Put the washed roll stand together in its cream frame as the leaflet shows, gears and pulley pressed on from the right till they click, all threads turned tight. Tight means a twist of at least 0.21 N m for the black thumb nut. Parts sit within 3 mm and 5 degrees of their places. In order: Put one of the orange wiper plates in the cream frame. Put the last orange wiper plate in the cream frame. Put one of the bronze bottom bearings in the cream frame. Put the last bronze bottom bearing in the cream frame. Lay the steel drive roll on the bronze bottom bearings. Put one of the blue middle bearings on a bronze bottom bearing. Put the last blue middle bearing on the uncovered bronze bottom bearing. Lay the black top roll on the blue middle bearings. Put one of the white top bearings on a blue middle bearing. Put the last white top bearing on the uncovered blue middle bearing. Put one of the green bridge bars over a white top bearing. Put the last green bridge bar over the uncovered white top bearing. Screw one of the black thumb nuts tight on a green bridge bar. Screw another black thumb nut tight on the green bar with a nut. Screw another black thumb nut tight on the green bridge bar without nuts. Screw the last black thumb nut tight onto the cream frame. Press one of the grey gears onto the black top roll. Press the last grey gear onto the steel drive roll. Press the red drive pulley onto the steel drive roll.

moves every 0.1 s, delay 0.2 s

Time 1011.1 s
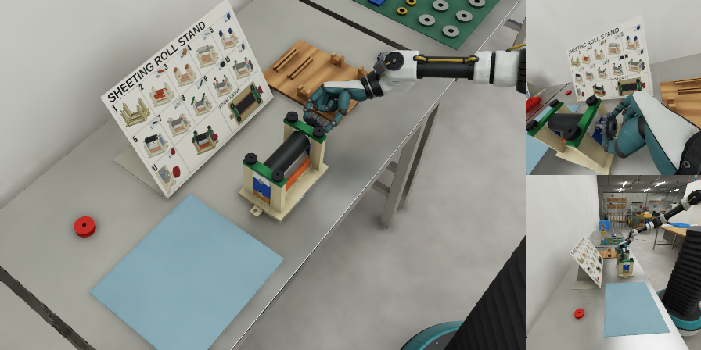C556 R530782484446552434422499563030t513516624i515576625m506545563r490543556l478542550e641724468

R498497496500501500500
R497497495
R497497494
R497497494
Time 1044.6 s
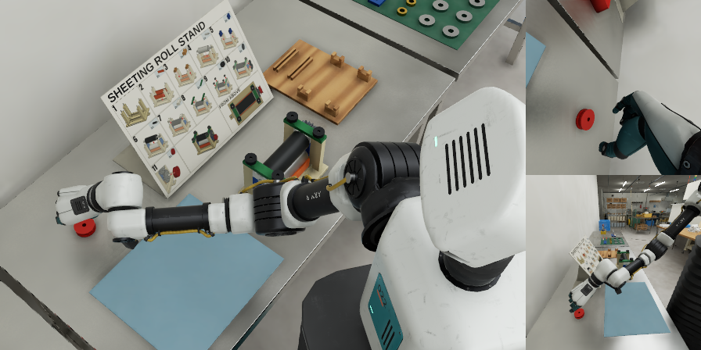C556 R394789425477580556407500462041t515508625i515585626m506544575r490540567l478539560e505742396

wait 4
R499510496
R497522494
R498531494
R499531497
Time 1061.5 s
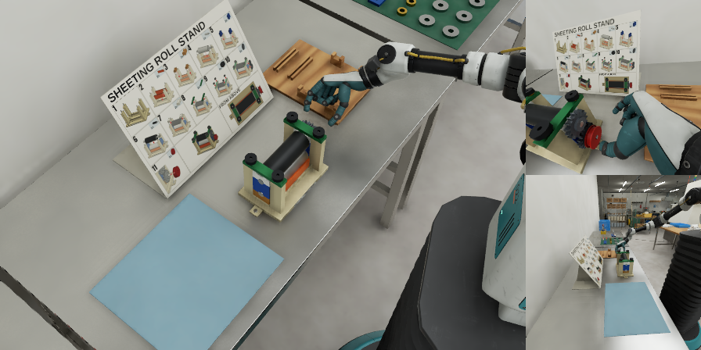C556 R532783497454568443422500563039t515510624i515584625m506544574r490540566l479540559e630718463

R501488510
hold
hold
hold
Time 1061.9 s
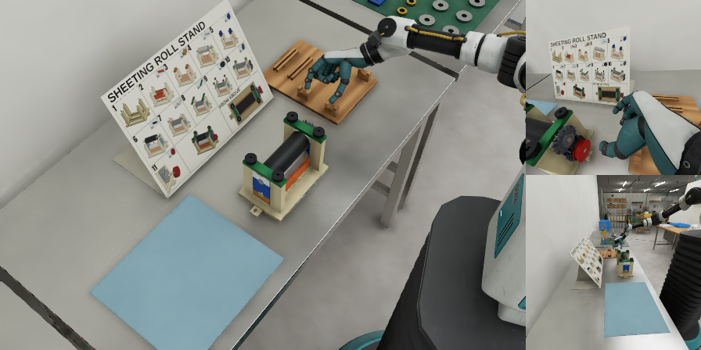C556 R533777504454568443422500562039t515510624i515584625m506544574r490540566l479539560e629715465

hold
hold
R499498499
hold
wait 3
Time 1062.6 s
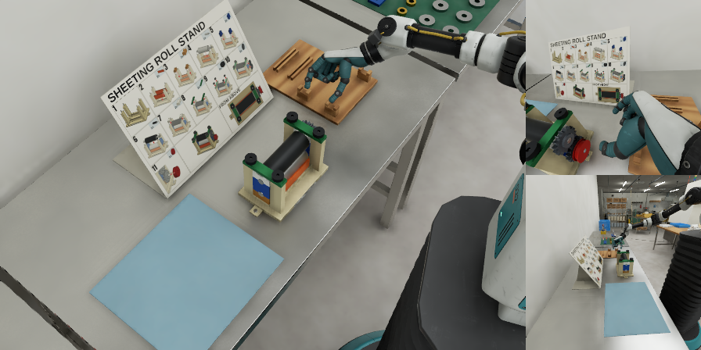C556 R533777504454568443422500562039t515510624i515584625m506544574r490540566l479539560e628716465

hold
hold
hold
hold
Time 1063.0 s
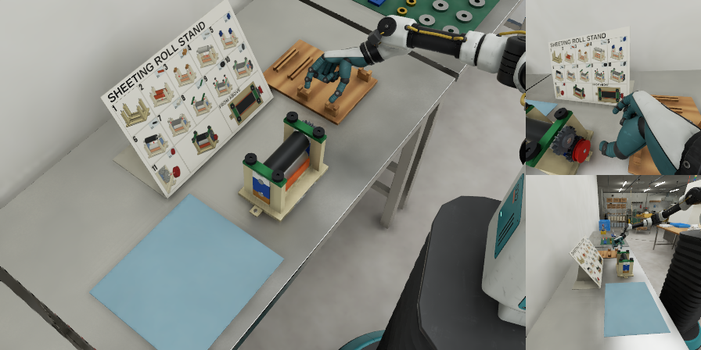C556 R533777504454568443422500562039t515510624i515584625m506544574r490540566l479539560e628716465

hold
hold
hold
hold
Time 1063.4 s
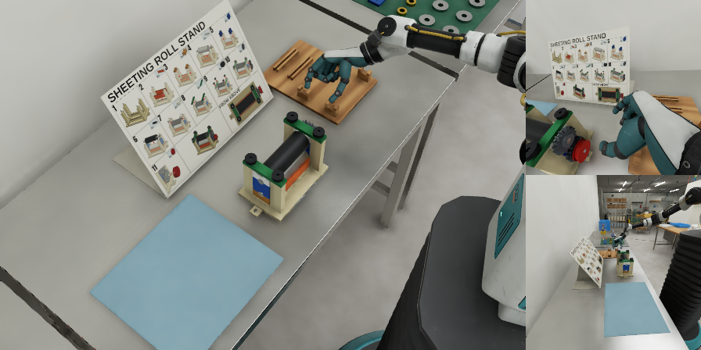C556 R533777504454568443422500562039t515510624i515584625m506544574r490540566l479539560e628716465

done
